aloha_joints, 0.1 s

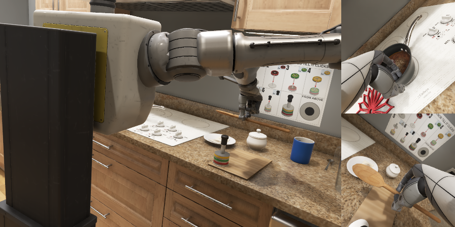R joints 72 84 -70 126 -121 71 -102, 530 -298 172, 0 0 -100, 98 -21 0, 0, tips 18 39 122, 19 61 124, 7 49 68, -11 47 60. L joints 22 73 -30 112 62 -53 20, 610 428 72, -1 0 -100, -94 33 1, 20, tips 16 -33 134, 23 -69 135, 6 -69 135, -11 -70 131. Torso joints 812. Base. Camera -506 -530 424, 85 46 -25, 49 -86 10
[0.380, 1.280, -0.522, 1.949, 1.074, -0.918, 0.355, 0.19, 0.016, -0.033, 0.134, 0.023, -0.069, 0.135, 0.006, -0.069, 0.135, -0.011, -0.070, 0.131, 1.262, 1.474, -1.230, 2.206, -2.119, 1.246, -1.774, 0.00, 0.018, 0.039, 0.122, 0.019, 0.061, 0.124, 0.007, 0.049, 0.068, -0.011, 0.047, 0.060, 0.812, 0.000, 0.000, 0.000]

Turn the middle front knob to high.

[0.380, 1.279, -0.522, 1.949, 1.074, -0.918, 0.355, 0.29, 0.014, -0.028, 0.134, 0.025, -0.074, 0.136, 0.007, -0.073, 0.135, -0.011, -0.075, 0.132, 1.262, 1.473, -1.230, 2.206, -2.119, 1.246, -1.774, 0.00, 0.016, 0.045, 0.120, 0.020, 0.055, 0.121, 0.007, 0.048, 0.068, -0.011, 0.047, 0.060, 0.812, 0.000, 0.000, 0.000]
